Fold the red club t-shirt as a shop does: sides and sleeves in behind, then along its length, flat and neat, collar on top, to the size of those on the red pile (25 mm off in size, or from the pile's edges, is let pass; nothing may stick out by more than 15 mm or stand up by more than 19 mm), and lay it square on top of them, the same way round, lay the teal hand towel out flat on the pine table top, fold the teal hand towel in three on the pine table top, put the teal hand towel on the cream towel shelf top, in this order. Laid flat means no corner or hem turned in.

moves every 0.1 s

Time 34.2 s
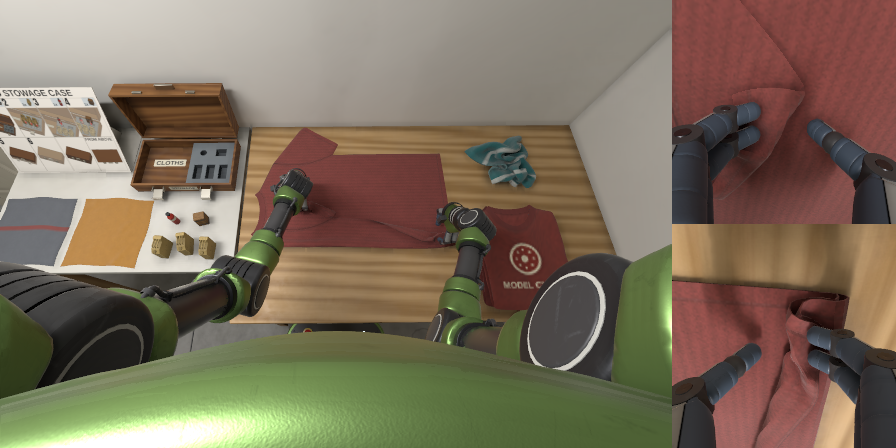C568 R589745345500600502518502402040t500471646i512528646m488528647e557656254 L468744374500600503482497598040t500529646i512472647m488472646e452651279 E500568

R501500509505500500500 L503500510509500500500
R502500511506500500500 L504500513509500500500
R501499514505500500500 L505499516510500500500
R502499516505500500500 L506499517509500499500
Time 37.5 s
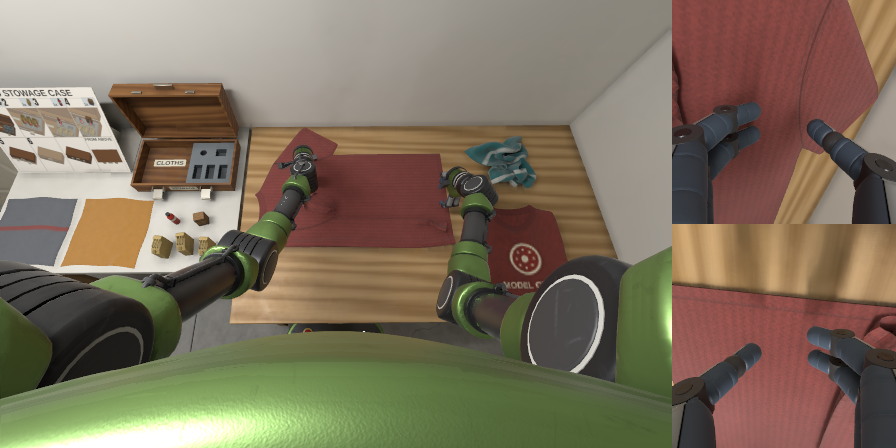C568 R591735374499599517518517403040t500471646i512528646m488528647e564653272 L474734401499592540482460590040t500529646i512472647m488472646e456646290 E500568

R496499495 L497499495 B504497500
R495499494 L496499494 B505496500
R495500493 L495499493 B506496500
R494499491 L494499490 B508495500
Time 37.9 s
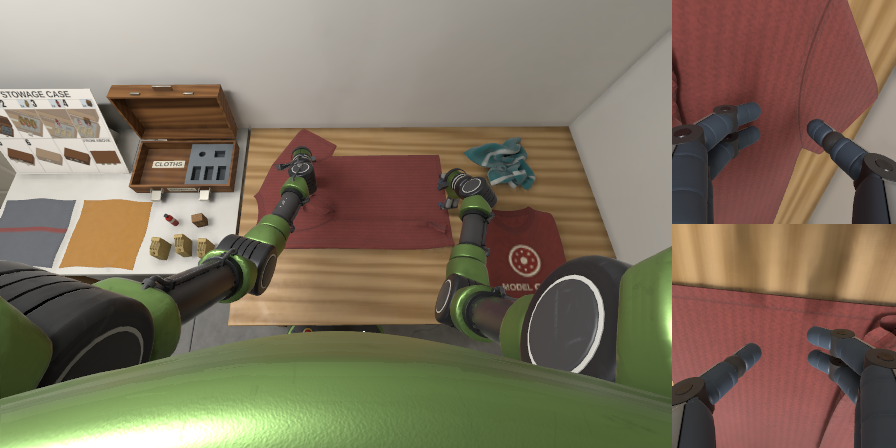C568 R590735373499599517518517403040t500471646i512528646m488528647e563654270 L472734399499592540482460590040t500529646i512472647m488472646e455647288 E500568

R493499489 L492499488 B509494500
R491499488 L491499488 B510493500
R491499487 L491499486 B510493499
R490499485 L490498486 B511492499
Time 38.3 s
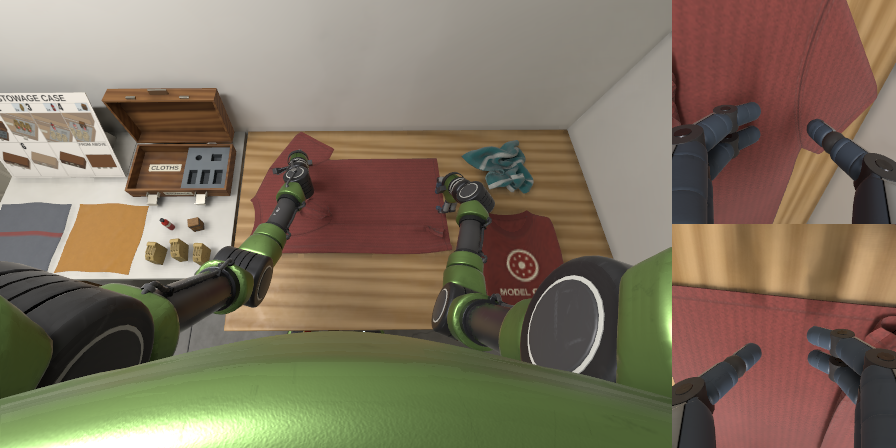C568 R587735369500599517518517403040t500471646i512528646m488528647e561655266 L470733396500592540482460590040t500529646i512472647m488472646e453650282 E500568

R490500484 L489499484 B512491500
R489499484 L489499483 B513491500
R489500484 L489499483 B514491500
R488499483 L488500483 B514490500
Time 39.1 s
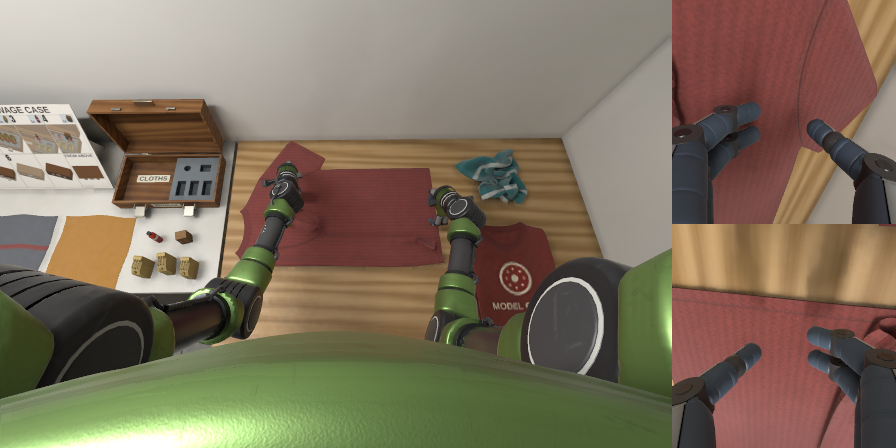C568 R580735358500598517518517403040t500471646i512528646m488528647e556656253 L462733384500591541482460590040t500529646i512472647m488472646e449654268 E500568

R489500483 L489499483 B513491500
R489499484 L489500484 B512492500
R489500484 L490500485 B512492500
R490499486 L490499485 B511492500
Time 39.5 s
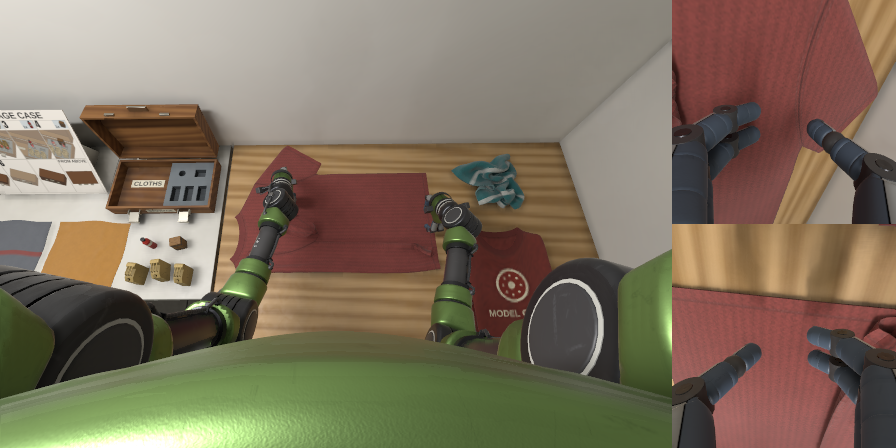C568 R576735352500598517518517403040t500471646i512528646m488528647e554656247 L458733379500591541482460590040t500529646i512472647m488472646e447655262 E500568

R491500487 L491499486 B510493500
R492499489 L492499488 B509494500
R493499488 L493499489 B509494500
R494499491 L493499491 B507495500
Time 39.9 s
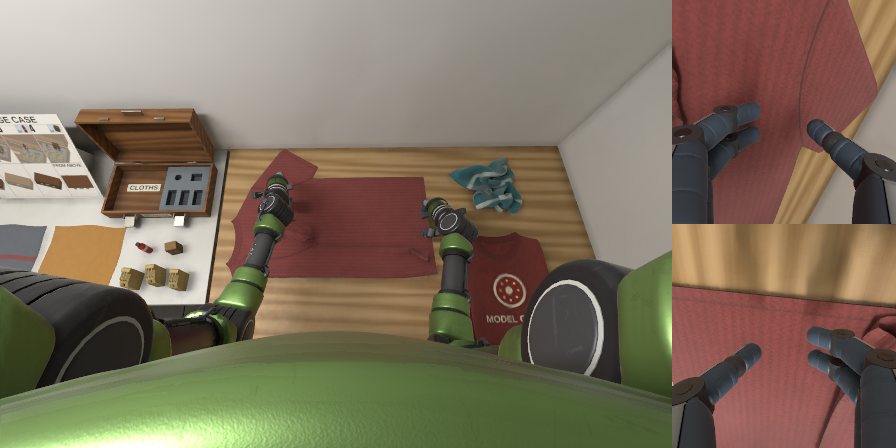C568 R573735348499599517518517403040t500471646i512528646m488528647e553656243 L456733375499591541482460590040t500529646i512472647m488472646e446656257 E500568

R495499492 L495499493 B505496500
R496500494 L496500494 B504497499
R497499495 L497499495
L498499497
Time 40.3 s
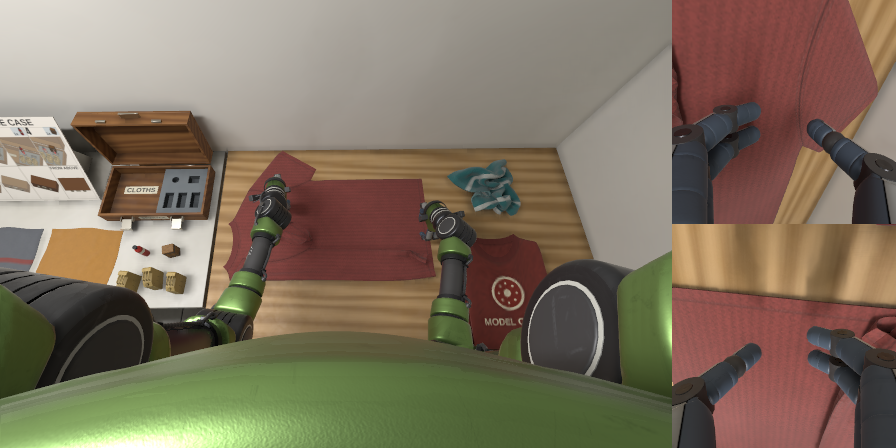C568 R571735346499599517518517403040t500471646i512528646m488528647e552656240 L454733373499591541482460590040t500529646i512472647m488472646e445656255 E500568

hold
hold
hold
hold
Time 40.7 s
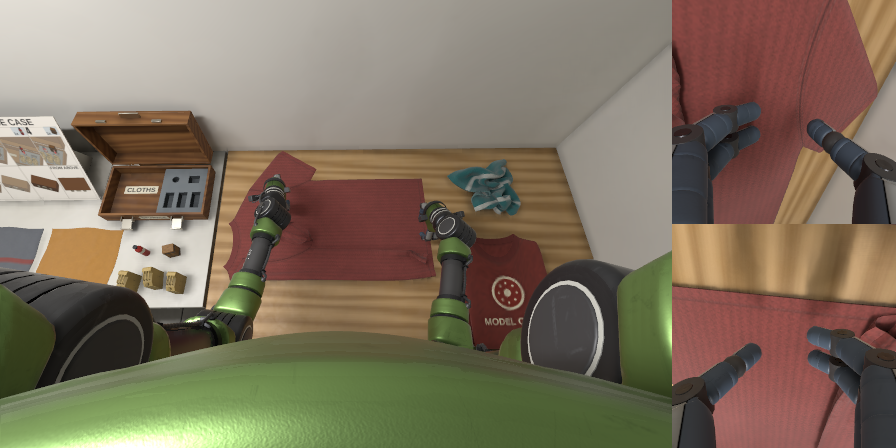C568 R572735346499599517518517403040t500471646i512528646m488528647e552656240 L454733373500591541482460590040t500529646i512472647m488472646e446656255 E500568

hold
R500499499 L500499499
hold
Re500506498 Le500506498
Re499510497 Le499510496
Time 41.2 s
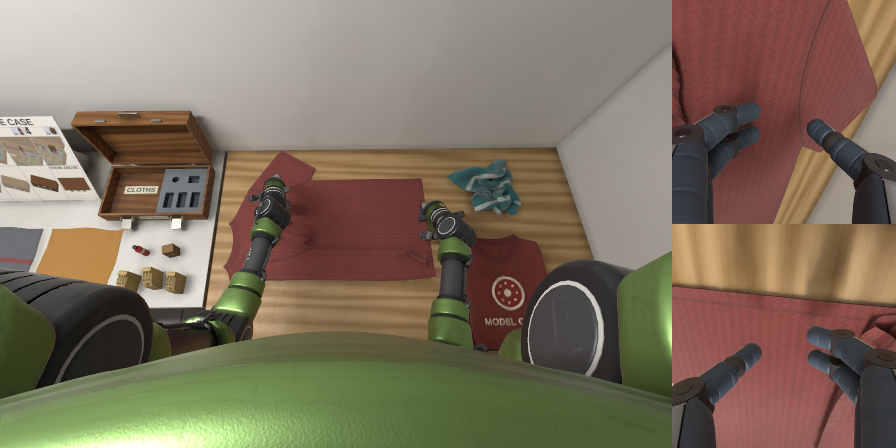C568 R571734346499599517518517403040t500471646i512528646m488528647e552655240 L454732372500591541482460590040t500529646i512472647m488472646e445656254 E500568

R500499499e499514497 L500499499e499514495
Re499515496 Le499515495
Re499517496 Le499517494
Re499519496 Le499520494
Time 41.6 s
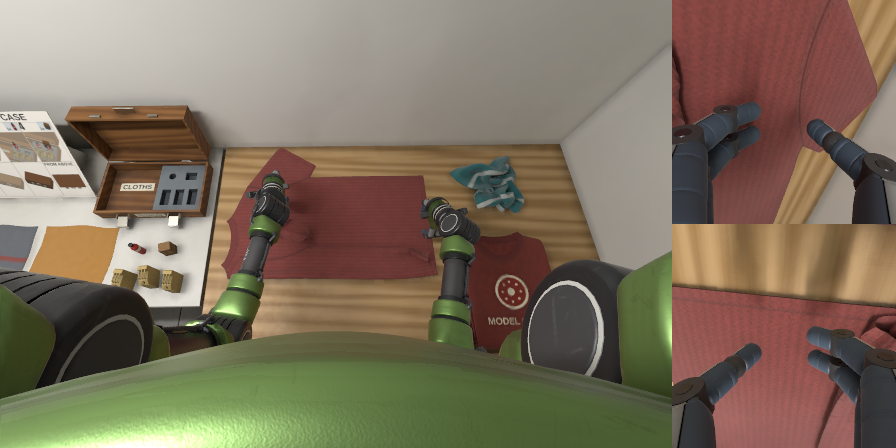C568 R572728346500599517518517403040t500471646i512528646m488528647e552655239 L454727372500591541482460590040t500529646i512472647m488472646e445655253 E500568

Re499521496 Le499522494
Re499523496 Le499524494
Re499524497 Le499525494
Re499525497 Le499525495
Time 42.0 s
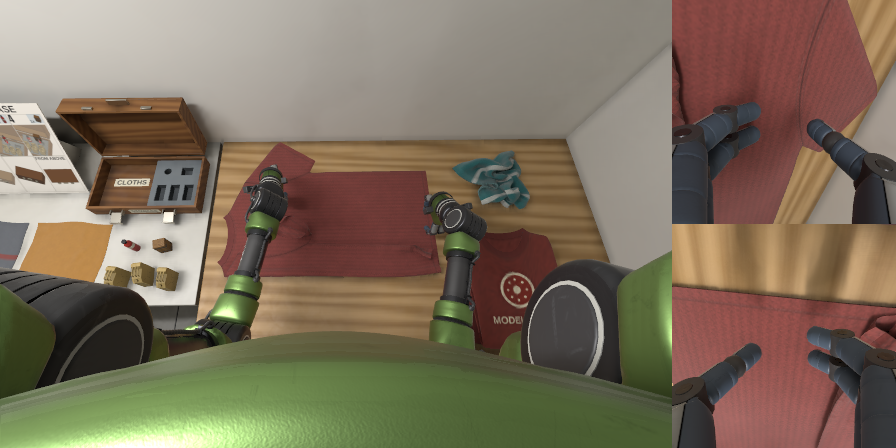C568 R571720346499598517518517403040t500471646i512528646m488528647e551654237 L454718373500591541482460590040t500529646i512472647m488472646e445655250 E500568

Re499525498 Le499525495
Re500525498 Le499525496
Re500525499 Le500525497
Re500525500 Le500525498
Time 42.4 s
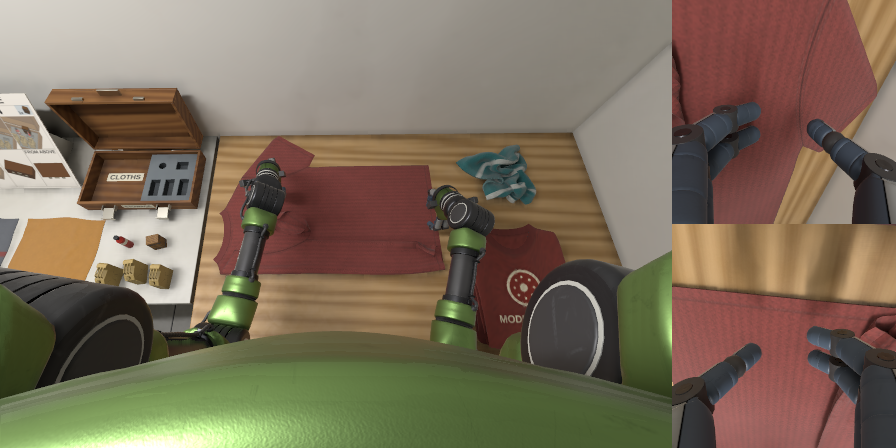C568 R572711346500598517518517403040t500471646i512528646m488528647e551654236 L454710372500591541482460590040t500529646i512472647m488472646e445655249 E500568

Re500525500 Le500525498
Re500525501 Le500525499
Re500525501 Le500525500
Re501525502 Le500525500
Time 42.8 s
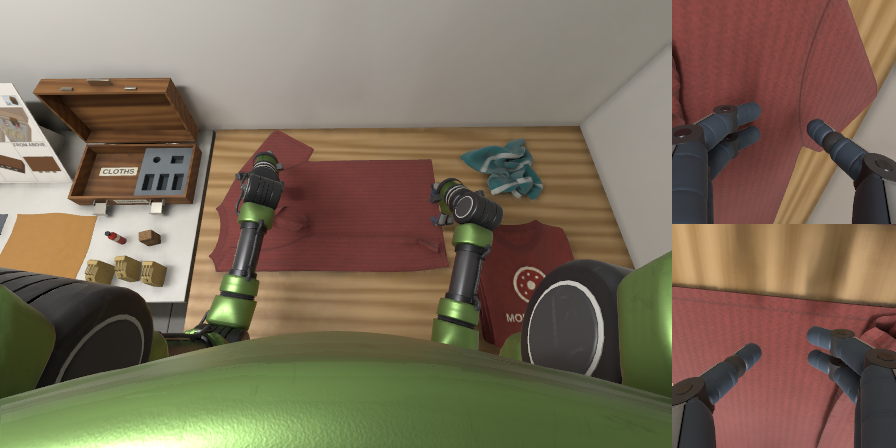C568 R572702346500598517518517403040t500471646i512528646m488528647e551654236 L454701373500591541482460590040t500529646i512472647m488472646e444655248 E500568

Re501525503 Le500525501
Re501522503 Le500522501
R500500499e501518503 Le500518501
Re501514502 L500500499e500513501
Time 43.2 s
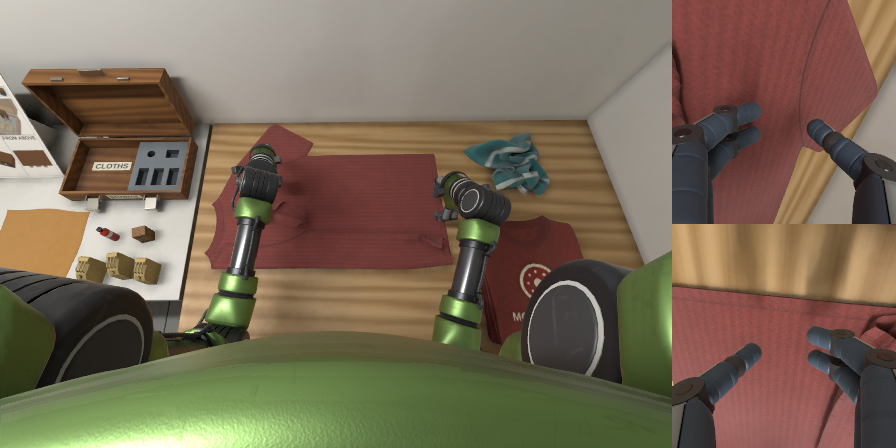C568 R571695346499599517518517403040t500471646i512528646m488528647e551655237 L454693373500591541482460590040t500529646i512472647m488472646e445656248 E500568

Le500510501
hold
hold
hold
hold
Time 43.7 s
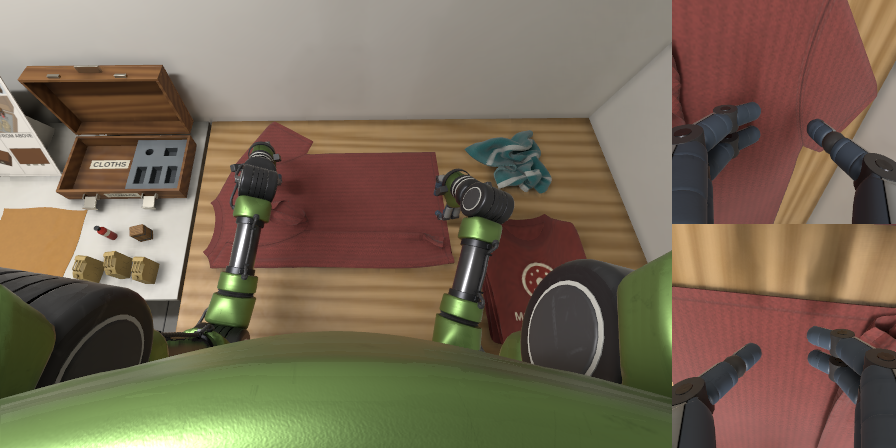C568 R572693346500599517518517403040t500471646i512528646m488528647e551655237 L454691373500591541482460590040t500529646i512472647m488472646e445656249 E500568

R498500495500499498500 L501500493
R497500491499498496500 L503500486499499500500
R495500484498497494500 L505500476
R495500479498496493500 L507500469
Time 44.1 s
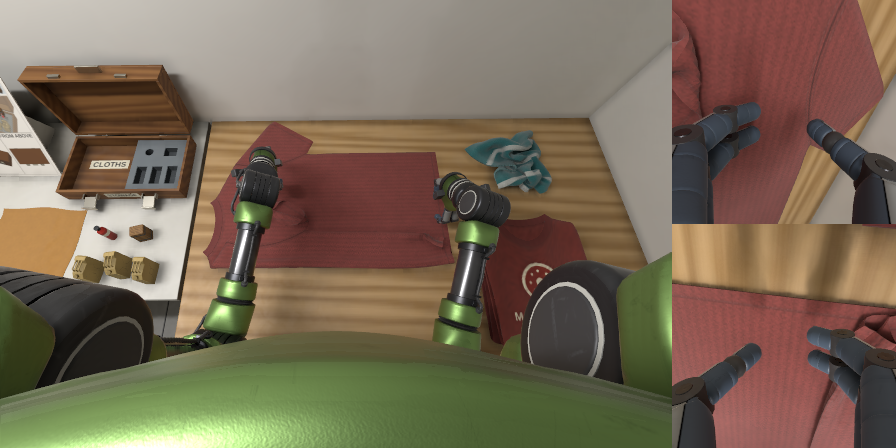C568 R571693342504599516521515403040t500471646i512528646m488528647e551655235 L455691367499592540482460590040t500529646i512472647m488472646e444656245 E500568

R494501475497496492500 L508500464499500500500
R495501472497496492500 L509500461498500500500
R496502471497498493500 L508500459
R497503470498499493500 L507502458497500499500
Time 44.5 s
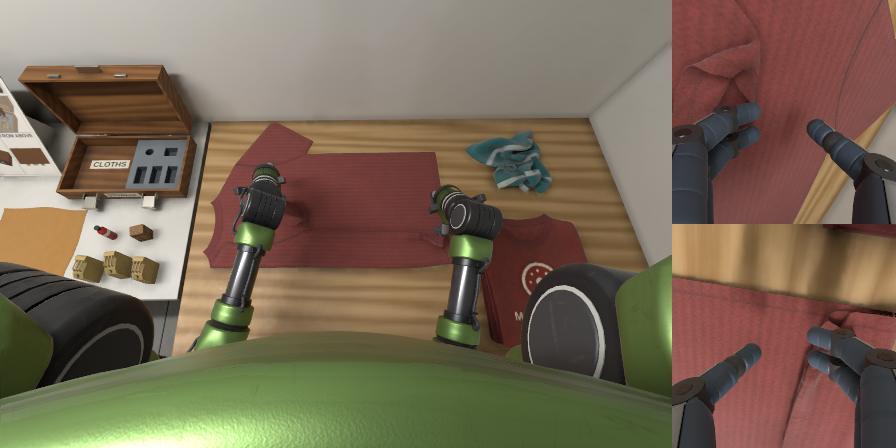C568 R569694333513598513526509404040t500471646i512528646m488528647e550653227 L458692354499592538482462591040t500529646i512472647m488472646e441655235 E500568

R498506467498500494500 L506505455
R499508465498500494500 L505509454497500500500
R500510467499500495500 L504512458497500500500
R500512473499500496500 L503514466
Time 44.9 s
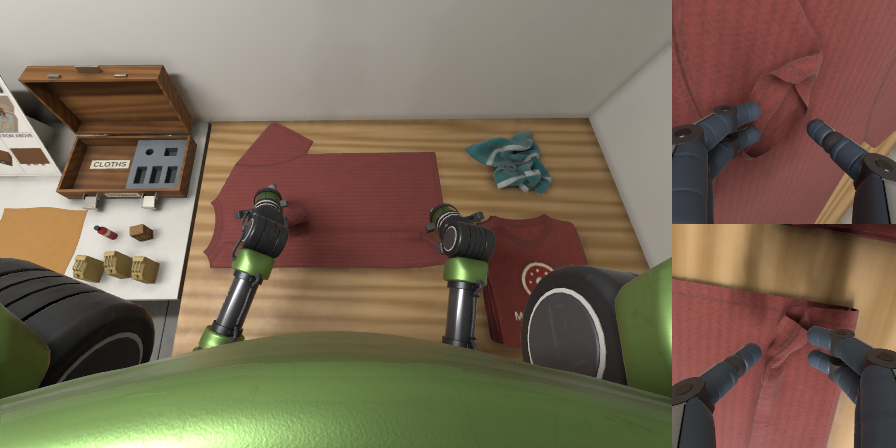C568 R569696322519597511527506404040t500471646i512528646m488528647e549649215 L460695339499593536481465592040t500529646i512472647m488472646e435652223 E500568

R500514484 L502516479498500500500
R500515494 L501516491
R500515500 L501515501
R500513503 L501512505
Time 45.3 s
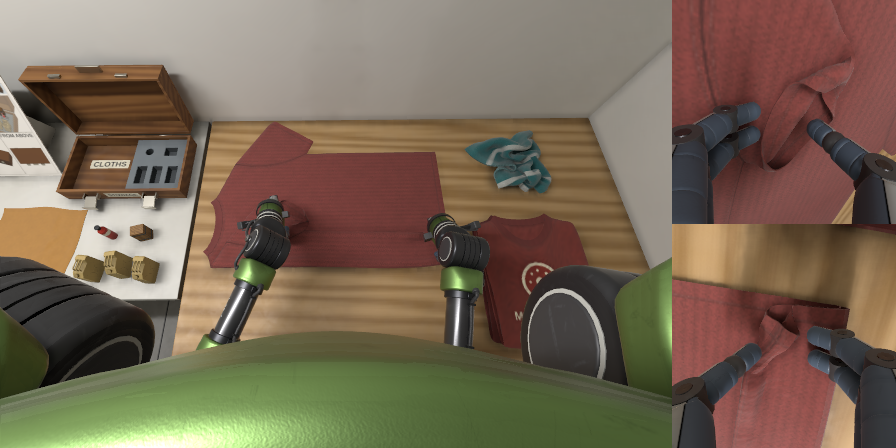C568 R569702319521597511527505404040t500471646i512528646m488528647e549647211 L461700336499594534481466592040t500529646i512472647m488472646e433651220 E500568

R500508505 L502507506
R500503505 L502503507
R500500507 L503501508
R501500508 L503500511
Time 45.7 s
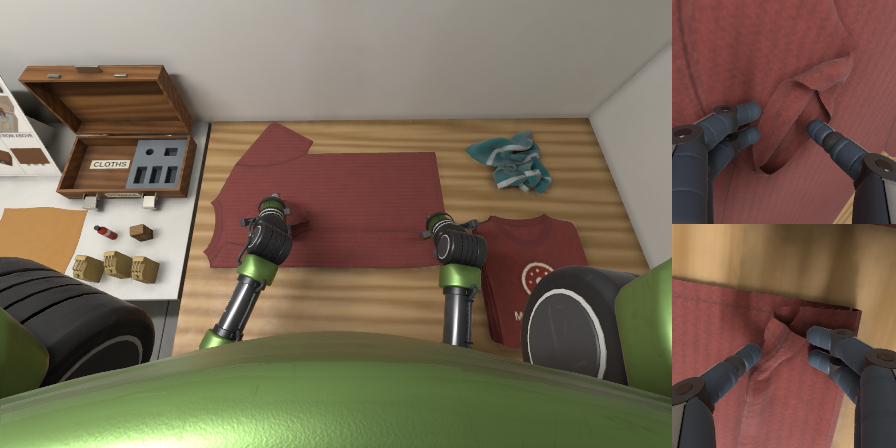C568 R569703321521597511527505404040t500471646i512528646m488528647e549648213 L461702338499594534481466592040t500529646i512472647m488472646e434652222 E500568

R502500510 L504500513
R503500511 L505499516
R503499513 L505500517
R503499515 L506499519
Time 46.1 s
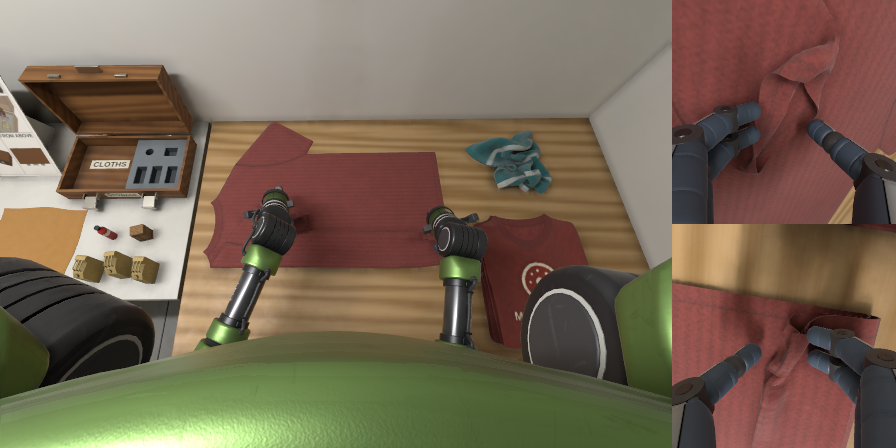C568 R570703326521597511527505404040t500471646i512528646m488528647e550650217 L463702344499594534481466592040t500529646i512472647m488472646e436653227 E500568

R503500515 L506500520
R503500516 L506499521
R503500517 L505500522
R503499518 L505499522
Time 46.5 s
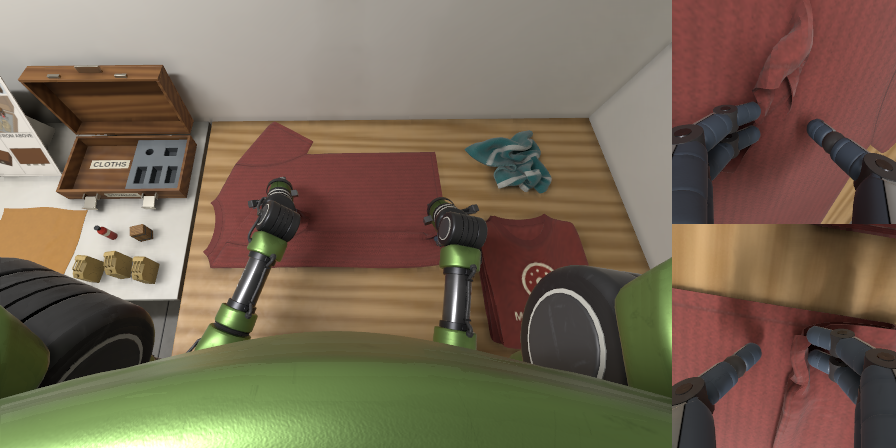C568 R571703332521597510527505404040t500471646i512528646m488528647e551652223 L465702352499594534481466592040t500529646i512472647m488472646e439655234 E500568

R503500518 L505499523
R503499519 L504499523
R502500518 L503500522
R502499519 L502500522
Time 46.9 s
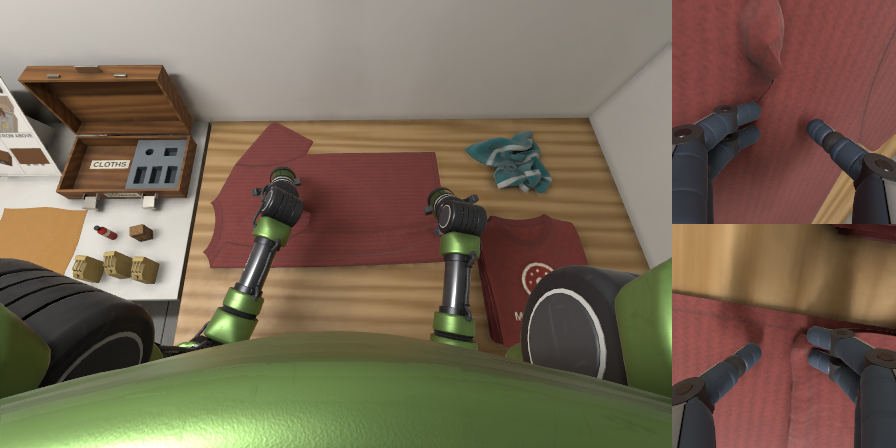C568 R572703338521597510527505404040t500471646i512528646m488528647e552654229 L466702360499594534481466592040t500529646i512472647m488472646e442656242 E500568

R501498519501500501500 L502497522
R501495520 L500495521
R502490522502501503500 L499491521
R502486523503501505500 L499487522
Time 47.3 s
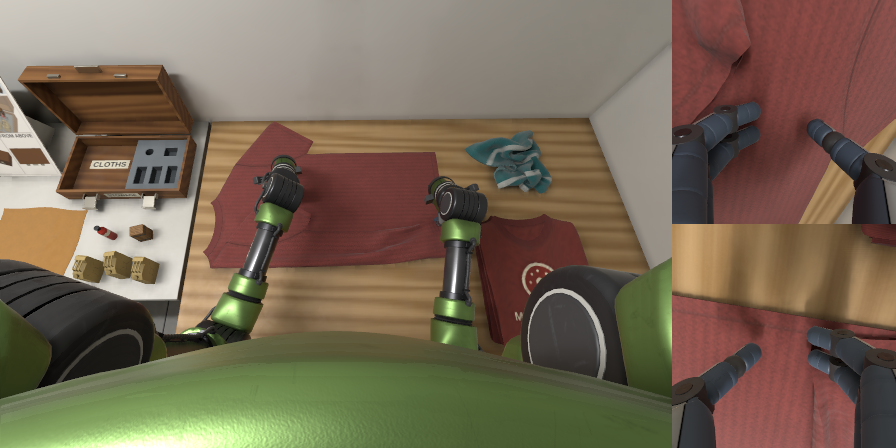C568 R573701346519598512526507404040t500471646i512528646m488528647e553655236 L466700368499594534481466592040t500529646i512472647m488472646e444656249 E500568

R502482523505501506500 L499484522
R501481521505501506500 L499483520
R501484517504501505500 L499485516
R500487513503501504500 L499488512
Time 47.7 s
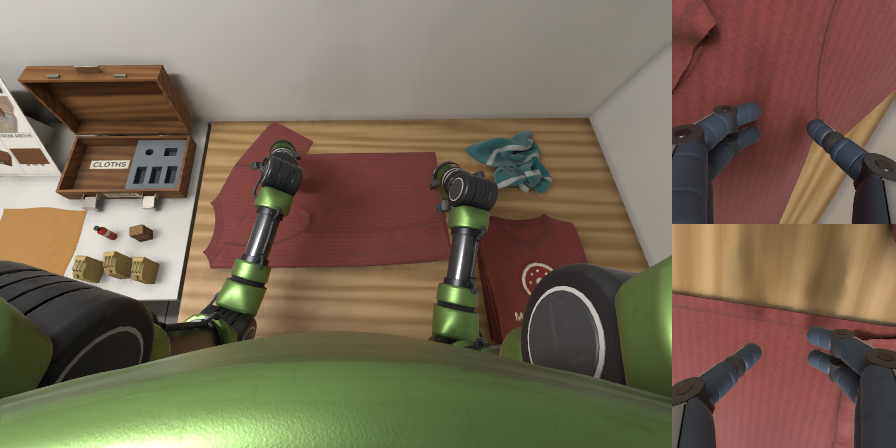C568 R573695353512598516524513404040t500471646i512528646m488528647e554656243 L466694375499594534481466592040t500529646i512472647m488472646e446656256 E500568

R500493507 L499493506
hold
hold
R500499499
hold
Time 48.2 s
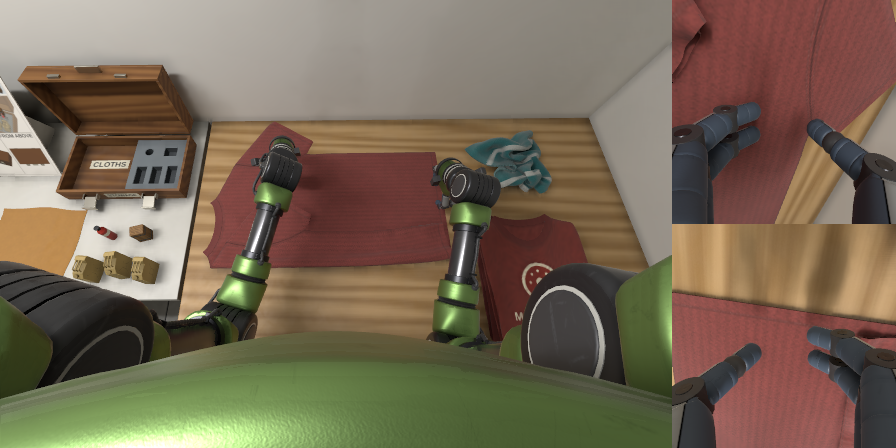C568 R573694355511598517523514404040t500471646i512528646m488528647e554656245 L466693376499594534481466592040t500529646i512472647m488472646e447656257 E500568

hold
hold
L500499500
L500500500
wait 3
R500499502500500501500t500504500i500496500m500496500 L498499503499499499500t500495500i500505500m500504500
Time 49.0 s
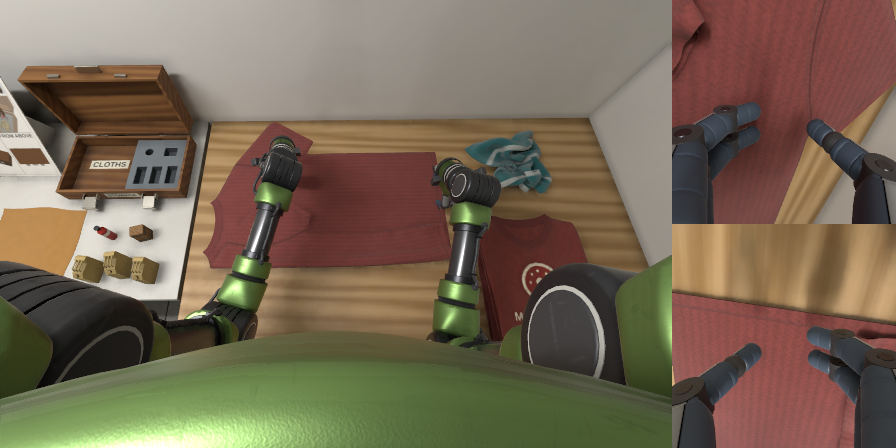C568 R573694355511598517523514404040t500471646i512528646m488528647e554656245 L466694376499594534481466592040t500529646i512472647m488472646e447656258 E500568

R500499506m500495500 L495499508498497499500m500505500
R500500511499500502500t500501500i500500501m500499500 L492499514497495498500t500499500i500501500m500501500
R500500515498499502500t500507498i500495499m500494499 L489500519496493498500t500493498i500506499m500505499
R501500518498499502500t500501500i500498500m500498500 L487499523495492497500t500499500i500501500m500502500
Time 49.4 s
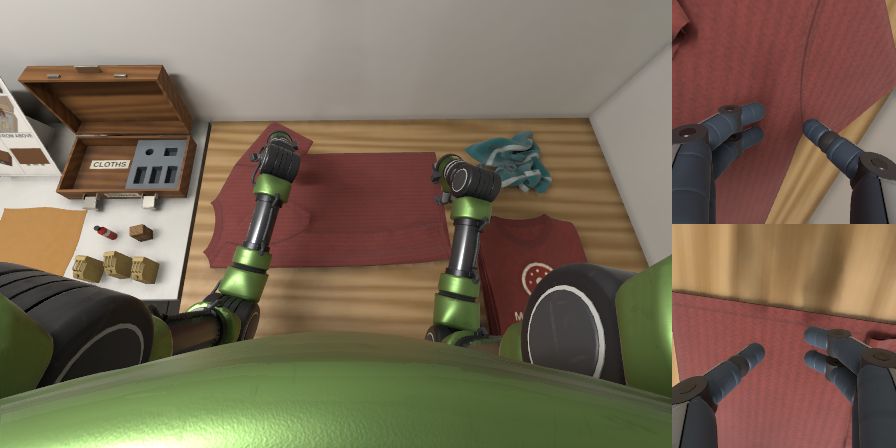C568 R573694358509598516523514404032t500475645i512525647m488524647e555656249 L464694380500595531476470592032t500524645i512476647m488475646e448655263 E500568

R501500520497499502500t500506499i500495499m500495499 L486500525494490497500i500501500
R501500520497499502500t500498501i500500501m500501501 L486500525494490497500
R500499521497499502500m500501500 L486500525494489497500
R500500521498499502500i500501500 L487500524495489498500
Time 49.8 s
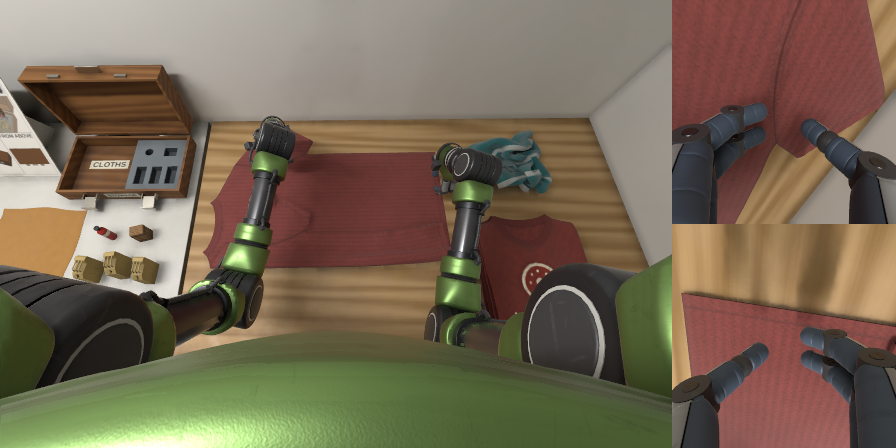C568 R573695365506599513524511404029t500477645i512523647m488522647e557656258 L459694389500597524464478591030t500524646i512477647m488477646e449653275 E500568

R500500521498499502500m500501500 L487500523495489498500
R500501521498499502500 L488500522495489498500
R500501521497499502500 L488500521495489498500
R500501521497499502500 L489500520495489498500
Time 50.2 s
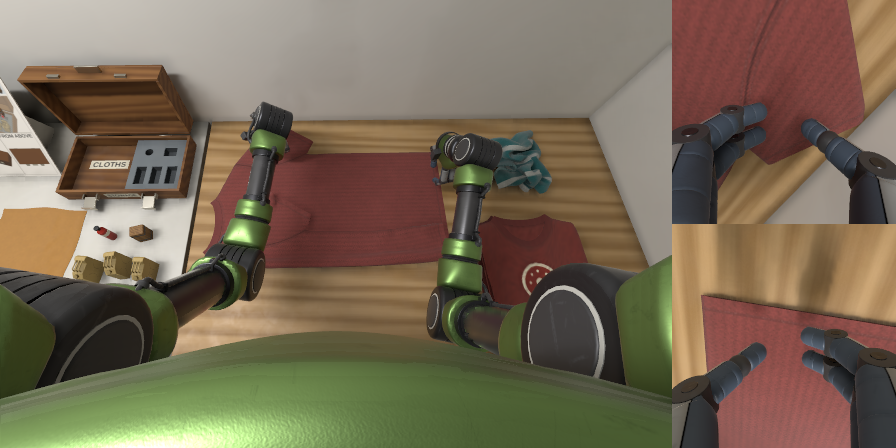C568 R573695373504599510525508404030t500476646i512523646m488523647e558655267 L454694397500598517451485586030t500524646i512477647m488477646e450648287 E500568

R500501522497499501500 L489501520495489498500
R500502522497499501500 L490502519495488498500
R500503522497499502500 L490502518495488499500
R500505521497500502500 L491503517496488499500
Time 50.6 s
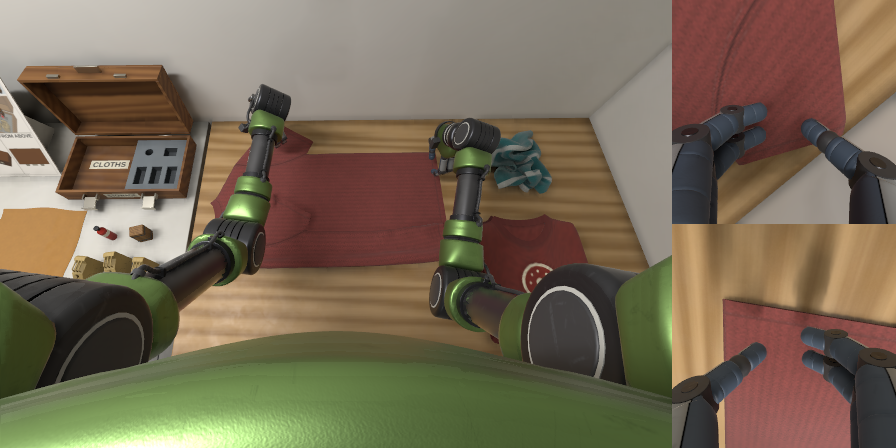C568 R573696381502600505526505404030t500476646i512523646m488523647e560652276 L451695404500599511439491579030t500524646i512477647m488477646e451643298 E500568

R500505520497500502500 L491504517496488499500
R500507518 L492506517495489499500
R499508516498499500500 L493507517495490499500
R499511512 L494511515496491500500
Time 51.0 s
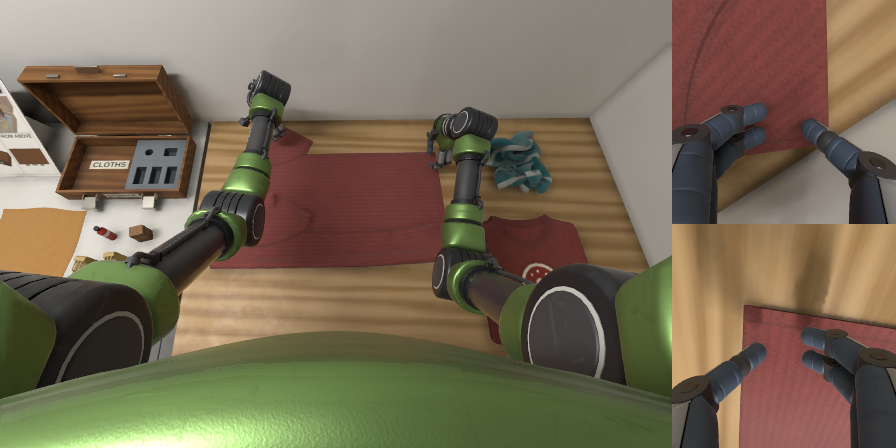C568 R573699388500600502527502404030t500476646i512523646m488523647e562649284 L448698410500600505429497570030t500524646i512477647m488477646e451634309 E500568

R499512509499500500500 L494514513496492500500
R500512506499500500500 L495515510497494500500e502471531
R500510503 L497513507497496500500e501473527
R500506501 L498509503e501482518
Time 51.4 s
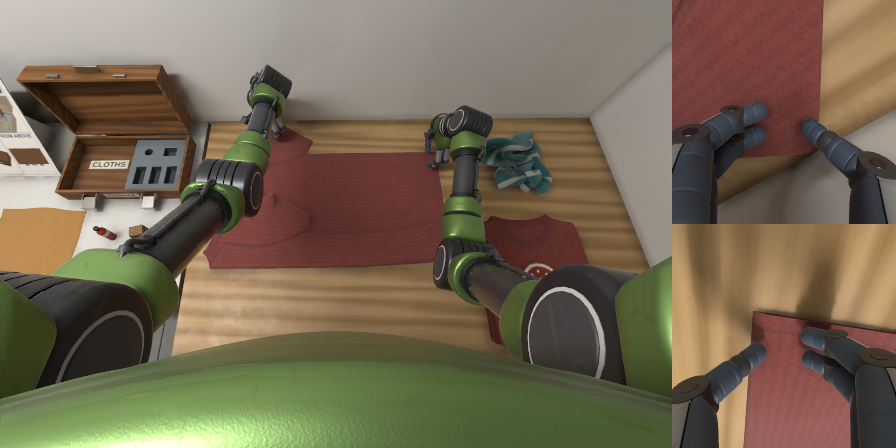C568 R573703390500600500527500404030t500476646i512523646m488523647e562648288 L446703414500600500423500564030t500524646i512477647m488477646e451624319 E500568

L499503501500499500500e501489510
hold
hold
hold
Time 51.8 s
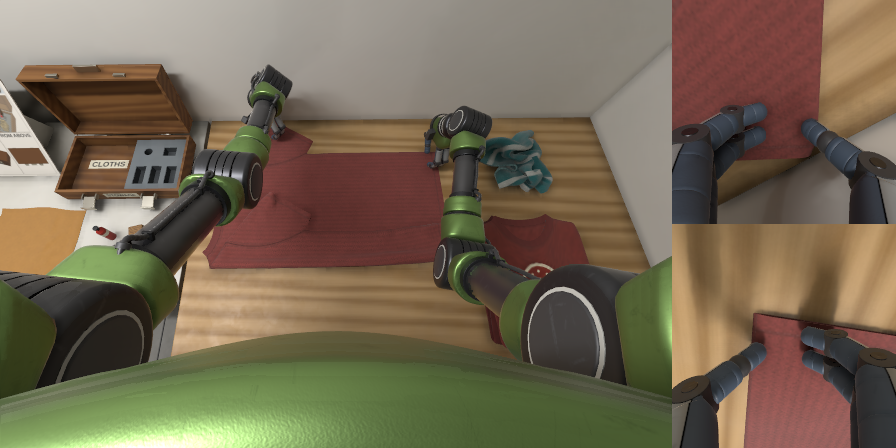C568 R573704391500600500527500404030t500476646i512523646m488523647e562648288 L446704415500600500423500564030t500524646i512477647m488477646e452622321 E500568

hold
hold
hold
L499498497
hold
